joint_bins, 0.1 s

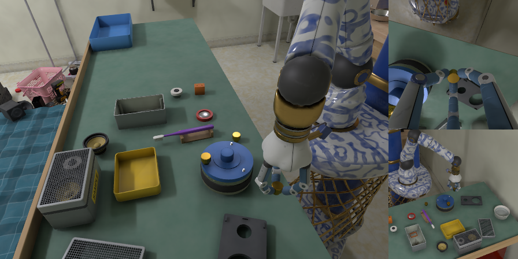R joints 6 21 43 109 -16 56 -20, 418 209 961, 0 1 -100, 43 90 1, 19, tips 0 -17 146, 16 9 146, -15 9 146. Torso joints 497. Base. Camera 684 469 1413, -24 -72 -65, -94 35 -4

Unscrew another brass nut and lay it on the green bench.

121 130 119 129 130 124 159 8 128 128 128 127 128 127 127 127 128 128 128 128 128
